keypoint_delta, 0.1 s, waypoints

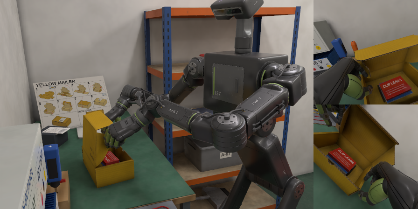R -217 465 1160, -10 99 -8, -77 -13 -62, 18, tips 15 23 124, 15 69 126, 7 44 75, -10 40 66, -21 39 59. L -170 412 952, -34 89 31, 85 15 50, 13, tips 15 -26 124, 15 -66 125, 7 -43 74, -10 -41 66, -21 -40 59. Base. Camera 556, -1 27 96, 100 3 0

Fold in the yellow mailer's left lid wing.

R499508501503500501503501501t500500500i499501500m500500500r500500499l499500500 L510500479502499501501499501t500499500i500499500m500500500r500500499l499500499 B500500500
